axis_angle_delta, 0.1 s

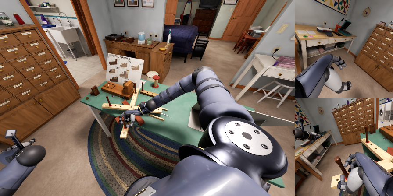R 457 -112 98, -31 76 -57, 93 38 -1, 15, tips 18 26 107, 18 67 108, 7 44 68, -10 40 60, -22 41 54. L 617 339 159, 82 0 -57, 0 -100 0, 49, tips 15 -15 124, 24 -78 126, 6 -78 125, -10 -40 66, -21 -39 59. Base. Head -36 45. Camera 116 -48 661, 57 -41 -71, -59 -81 0

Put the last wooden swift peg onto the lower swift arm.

right position: 0.0 0.0 0.0; gripper: 1.5; thumb: -0.1 0.1 -0.1; index: 0.0 0.1 0.0; middle: -0.1 0.0 0.5; ring: -0.1 0.0 0.4; little: 0.0 -0.1 0.3
left gripper: 4.8; thumb: 0.0 0.0 0.0; index: 0.0 0.0 0.0; middle: 0.0 0.0 0.0; ring: 0.0 0.0 0.0; little: 0.1 0.0 0.0
base: 0.0 0.0 0.0
head: 0.1 0.0
